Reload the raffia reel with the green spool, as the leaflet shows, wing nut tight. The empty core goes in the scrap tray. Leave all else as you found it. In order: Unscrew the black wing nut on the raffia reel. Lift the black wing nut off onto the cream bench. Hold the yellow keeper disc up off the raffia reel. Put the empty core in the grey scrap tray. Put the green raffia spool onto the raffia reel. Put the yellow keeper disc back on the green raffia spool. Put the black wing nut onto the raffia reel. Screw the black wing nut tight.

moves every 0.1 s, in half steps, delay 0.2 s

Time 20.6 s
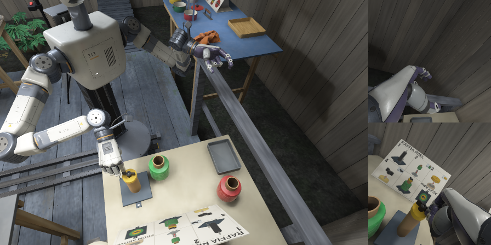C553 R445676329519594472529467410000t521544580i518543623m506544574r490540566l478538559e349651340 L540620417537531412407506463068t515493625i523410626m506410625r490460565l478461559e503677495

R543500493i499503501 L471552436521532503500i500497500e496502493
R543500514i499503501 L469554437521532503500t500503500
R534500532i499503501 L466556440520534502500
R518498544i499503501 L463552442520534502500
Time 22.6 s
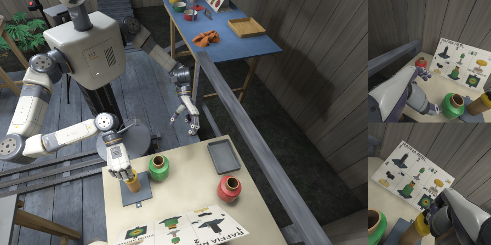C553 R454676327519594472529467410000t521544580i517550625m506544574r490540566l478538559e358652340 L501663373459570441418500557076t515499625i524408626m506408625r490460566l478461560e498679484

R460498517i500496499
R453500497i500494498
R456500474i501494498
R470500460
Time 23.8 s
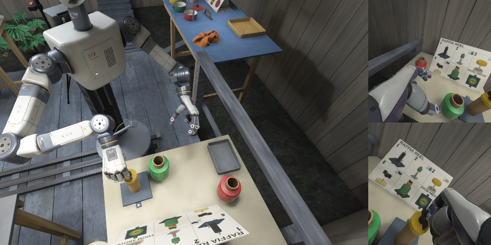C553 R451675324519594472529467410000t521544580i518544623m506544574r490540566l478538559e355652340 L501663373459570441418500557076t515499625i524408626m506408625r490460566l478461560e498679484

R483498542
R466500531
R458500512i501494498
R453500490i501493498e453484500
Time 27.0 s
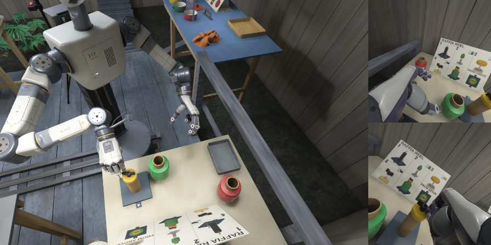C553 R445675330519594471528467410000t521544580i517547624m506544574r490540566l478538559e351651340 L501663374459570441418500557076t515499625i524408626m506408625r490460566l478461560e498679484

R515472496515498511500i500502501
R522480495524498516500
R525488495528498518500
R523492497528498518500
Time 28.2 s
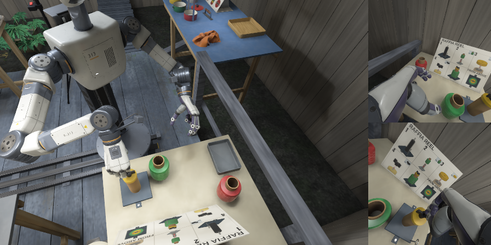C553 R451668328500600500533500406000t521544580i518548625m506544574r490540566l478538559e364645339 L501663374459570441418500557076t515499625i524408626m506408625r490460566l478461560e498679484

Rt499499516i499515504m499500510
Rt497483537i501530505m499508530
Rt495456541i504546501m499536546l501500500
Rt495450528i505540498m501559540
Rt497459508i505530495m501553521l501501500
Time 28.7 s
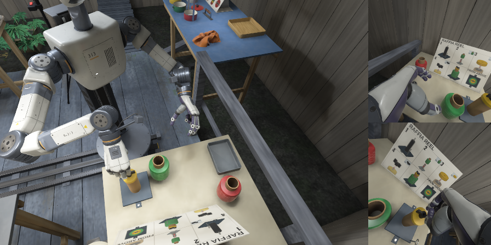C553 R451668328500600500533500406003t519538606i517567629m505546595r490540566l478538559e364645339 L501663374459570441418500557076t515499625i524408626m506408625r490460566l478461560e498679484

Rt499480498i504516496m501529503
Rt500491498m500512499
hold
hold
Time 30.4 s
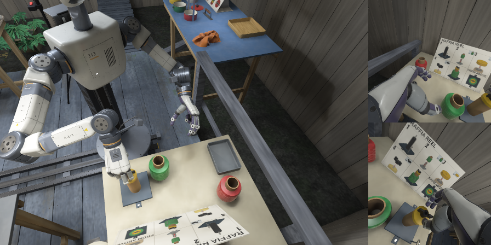C553 R451672328500600500534500406031t515524624i524569625m506571625r490540566l479539559e363647339 L501663374459570441418500557076t515499625i524408626m506408625r490460566l478461560e498679484

R500508500t501505499i500497499m500497499r500500499l500500499
R500508500t500501500i500499500m500499500r500501500l501500500
R500508500t501505499i500497499m500497499r500500499l500500499
R500510500t500500501i500501500m501500500r500500501l500500501
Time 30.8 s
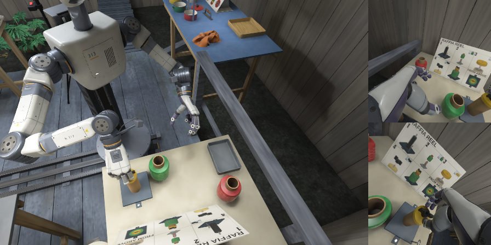C553 R451673328500600500534500406026t515526624i524566625m506568625r490540566l478539559e363648339 L501663374459570441418500557076t515499625i524408626m506408625r490460566l478461560e498679484

R500510500
R500508500i500502501m500501501
R500504500
hold
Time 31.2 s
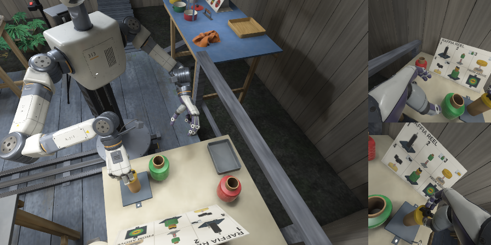C553 R451675328500600500534500406025t515527625i524566625m507567625r490540566l478539560e362649339 L501663374459570441418500557076t515499625i524408626m506408625r490460566l478461560e498679484

Rt500507500i500494500m500495500
hold
Ri500494500m500494500
Rt500501500i500494500m500494500
Rt500500499i500494500m500495500
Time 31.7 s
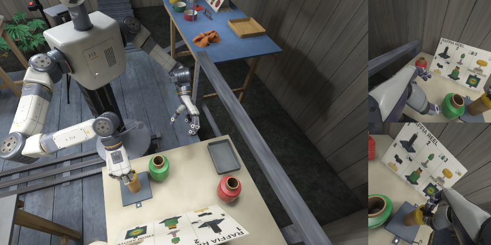C553 R451675328500600500534500406019t515530625i524563626m506564626r490540566l478539560e362649339 L501663374459570441418500557076t515499625i524408626m506408625r490460566l478461560e498679484

Ri500497499m500494499
Rt500505499i499497499m500499499
Rt501511498i499497499m500498499r500500498l501500499
Rt501514497i499496499m500498499r500500497l501500497
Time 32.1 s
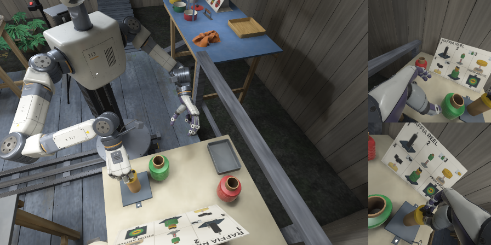C553 R451675328500600500534500406015t515529625i524558626m506559626r490540566l478539560e362649339 L501663373459570441418500557076t515499625i524408626m506408625r490460566l478461560e498679484

Ri499495498m500496498
Rt501511497i499494498r500500497l501500497
Rr500500497l501500497
hold
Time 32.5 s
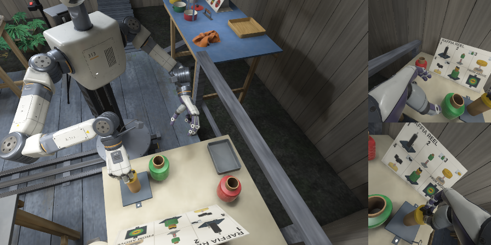C553 R451675328500600500534500406013t515531625i524559626m506559626r490540564l479539558e362649339 L501663374459570441418500557076t515499625i524408626m506408625r490460566l478461560e498679484

Rr500500497l500500498
R502494499r500500497l500500498
R500484500
R500472497500498500500r500501498l500501498
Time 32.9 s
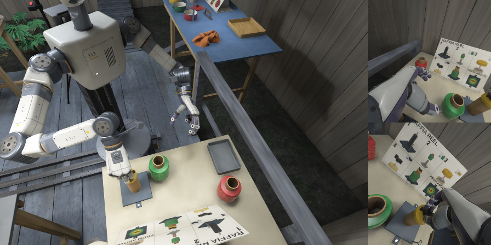C553 R451675328500600500534500406013t515531625i524559626m506559625r491540561l479539555e362649339 L501663374459570441418500557076t515499625i524408626m506408625r490460566l478461560e498679484

R502464496500494500500
R501468489500488500500
R502480480500476500500r499501499l500501499
R501496470500466500500
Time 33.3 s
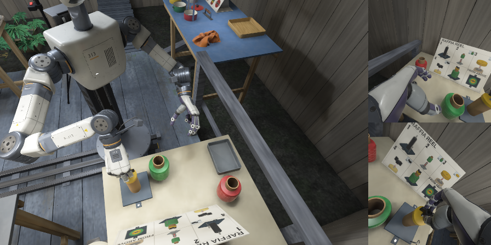C553 R451671327500600500536500407013t515531625i524559626m506559625r491540558l479540552e363647339 L501663374459570441418500557076t515499625i524408626m506408625r490460566l478461560e498679484

R502502465499462498500
R502504465499462498500r500501499l500501499e466494500
R503504466500460500500e470490499
R503504466500460500500
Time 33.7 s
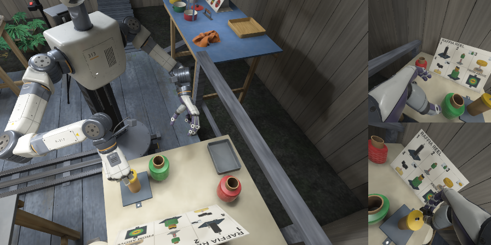C553 R451669322500600500553500415013t515531625i524559626m506559625r490541557l478541552e359646338 L501663374459570441418500557076t515499625i524408626m506408625r490460566l478461560e498679484

R503504466502460499500
R503504466502460499500
R503504466499460498500
R502506467499460498500
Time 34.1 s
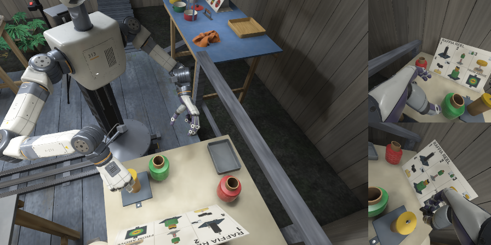C553 R452670315500600500577500436013t515531625i524559626m506559625r490542556l478542551e354644338 L501663374459570441418500557076t515499625i524408626m506408625r490460566l478461560e498679484

R502508467500460500500
R503510469500460500500
R504512471499460498500
R503516472499460498500
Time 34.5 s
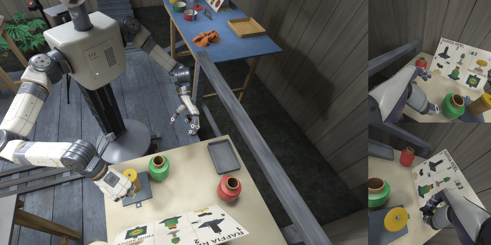C553 R452671309500600500590500456013t515531625i524559626m506559625r490542556l478542551e354645338 L501663374459570441418500557076t515499625i524408626m506408625r490460566l478461560e498679484

R502520475500460500500
R502524477500460500500
R503530479500460500500
R502540483500460500500
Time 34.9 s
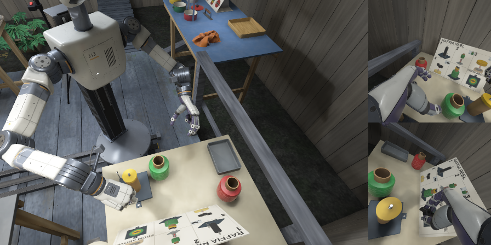C553 R453674304500600500598500482013t515531625i524559626m506559625r490542556l478542551e357646339 L501663374459570441418500557076t515499625i524408626m506408625r490460566l478461560e498679484

R501550486500460500500
R501558492500462500500
R500566497500460500500
R500576500497464500500
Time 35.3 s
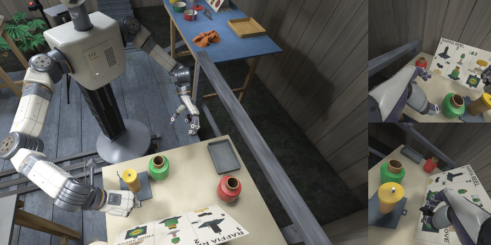C553 R453681300500600500600500509013t515531625i524559626m506559625r490542556l478542551e363648339 L501663374459570441418500557076t515499625i524408626m506408625r490460566l478461560e498679484

R500586500497472500500
R500592500500482500500e527526511
R500594500e523528512
R499584498e516524510
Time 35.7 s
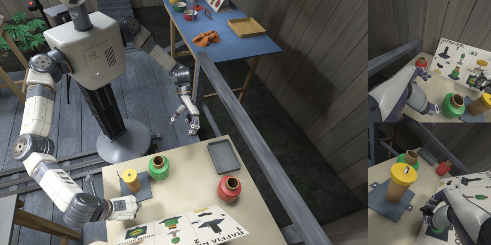C553 R453696300500600500595500532013t515531625i524559626m506559625r490542556l478542551e370653341 L501663374459570441418500557076t515499625i524408626m506408625r490460566l478461560e498679484

R500562500
R500540500
R500530500
R499518498
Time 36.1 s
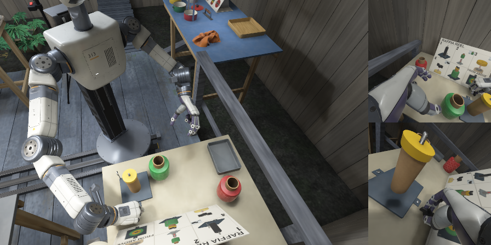C553 R454713300500600500593499536013t515531625i524559626m506559625r490542556l478542551e374659343 L501663373459570441418500557076t515499625i524408626m506408625r490460566l478461560e498679484

R500510500
Rt502511497r500501499
hold
hold
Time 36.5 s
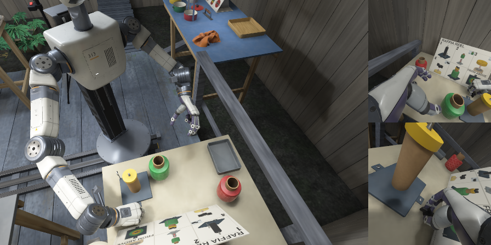C553 R453716299501600500593499536013t515531625i524559626m506559625r490542556l478542551e375659344 L501663374459570441418500557076t515499625i524408626m506408625r490460566l478461560e498679484

Rt501505499i499497499m500498499
Rt499500500i500500501m500500501r500499500
Rt500498500i500502500m500502500
Rt500496500i500504500m500504500
Rt500492499i500511499m500509499r500499502l500499501
R500500500t500494499i500509499r500499504l501497503
Rm500505500r500499507l500499504
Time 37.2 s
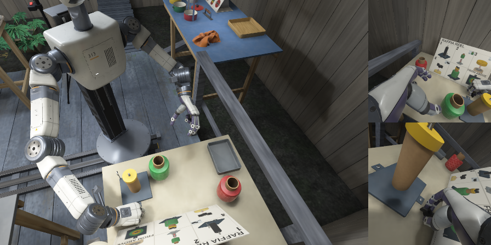C553 R453716300500600500593500536018t515529625i524561626m506562625r490542556l478542551e375660344 L501663374459570441418500557076t515499625i524408626m506408625r490460566l478461560e498679484

Rt501500500i500501500l500499503
R500490500t500502500l500499506
R500476500r500500502
R500452500t500488500i500512500m500513500r500500502
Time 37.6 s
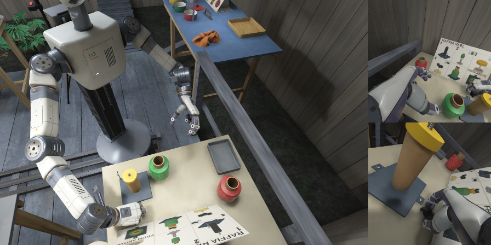C553 R453716300500600500593500536030t515524624i524569625m507569625r490540562l478540555e375660344 L501663374459570441418500557076t515499625i524408626m506408625r490460566l478461560e498679484

R500426500t500477500i500523500m500523500r500500502
R502412499500504500500r500500502
R502414499504510499500
R499428498507520496500t500496500
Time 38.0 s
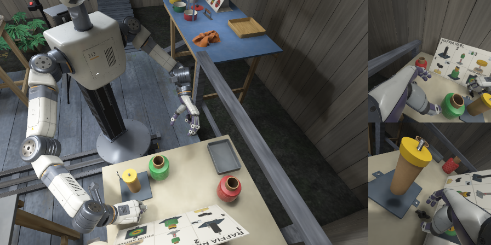C553 R454703300500600500594500535067t515506624i524588626m507588625r490540565l478539559e372655342 L501663373459570441418500557076t515499625i524408626m506408625r490460566l478461560e498679484

R499442498511530494500
R499452498512536495500
R499456498513536494500e464488494
R499458498513536494500
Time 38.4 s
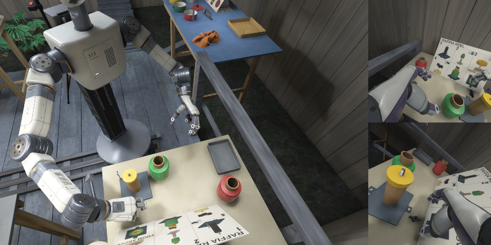C553 R454692300503600505598496521074t515502624i524592626m507591625r490540566l478539559e368653341 L501663374459570441418500557076t515499625i524408626m506408625r490460566l478461560e498679484

R499458498512538493500
R498458501512538493500
R497460503513536494500
R498464507513536494500
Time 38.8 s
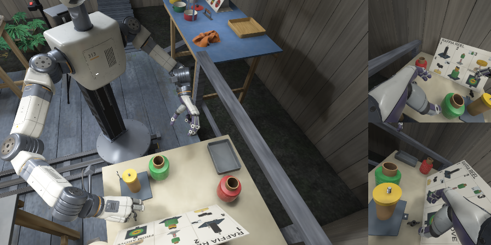C553 R454683300510599512599491495074t515502624i524592626m507591625r490540566l478539559e361651340 L501663374459570441418500557076t515499625i524408626m506408625r490460566l478461560e498679484

R498468510512536495500
R497470515511538494500
R496472517512538493500
R495476522513538494500
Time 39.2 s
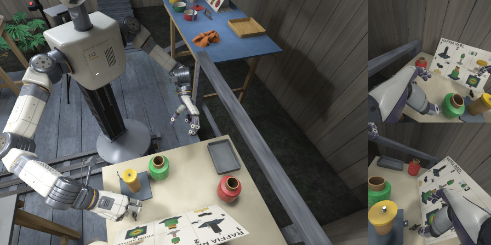C553 R453676301516597517595489470074t515502624i524592626m507591625r490540566l478539559e354650339 L501663374459570441418500557076t515499625i524408626m506408625r490460566l478461560e498679484

R495482525513538494500
R494486531513536494500
R494490534513536494500
R494490536513538494500
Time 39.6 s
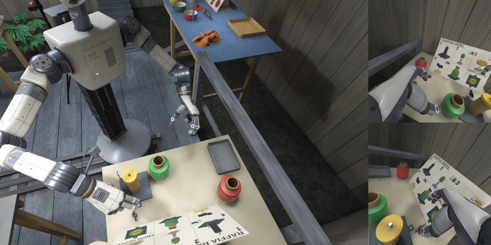C553 R453672307527594519581489443074t515502624i524592626m507591625r490540566l478539559e345648340 L501663374459570441418500557076t515499625i524408626m506408625r490460566l478461560e498679484

R493496539513538494500
R493498545513538494500e475492505
R494500546513536494500e480492504
R493502548512536495500
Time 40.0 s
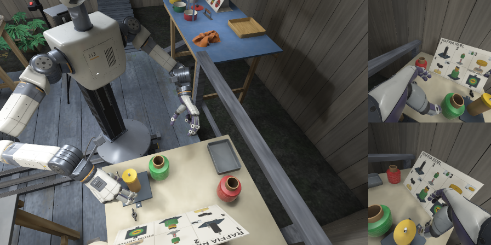C553 R452670313534592519566491425074t515502624i524592626m507591625r490540566l478539559e341648341 L501663374459570441418500557076t515499625i524408626m506408625r490460566l478461560e498679484

R493502548512538495500
R493506545513536494500
R495512541512532495500
R496526532509526495500
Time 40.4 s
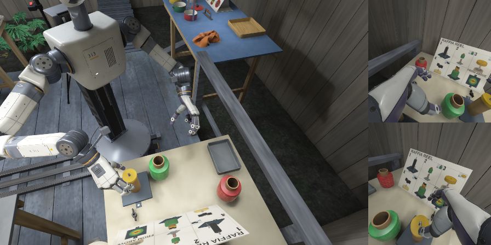C553 R451670323542589517545496411074t515502624i524592626m507591625r490540566l478539559e337647342 L501663374459570441418500557076t515499625i524408626m506408625r490460566l478461560e498679484

R498542520506516498500
R499550508
R500546503
R498532501
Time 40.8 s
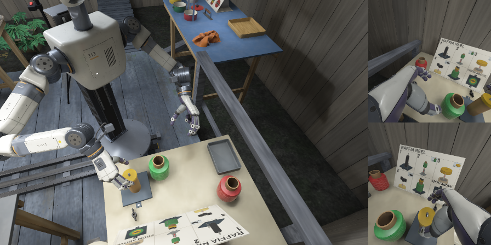C553 R450676328547587515530500405074t515502624i524592626m507591625r490540566l478539559e337650342 L501663374459570441418500557076t515499625i524408626m506408625r490460566l478461560e498679484

R500514500
R500504500500502500500
R500500500
R500500500500500500500t500505500i500496500m500495500
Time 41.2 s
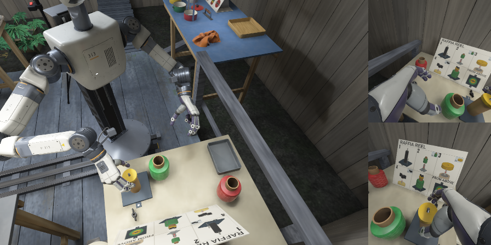C553 R450681328547587515530500405074t515502624i524592626m507591625r490540566l478539559e337652343 L501663374459570441418500557076t515499625i524408626m506408625r490460566l478461560e498679484

hold
Rt500505500i500496500m500495500
Rt500505500i500496500m500495500
Rt500504500i500496500m500495500
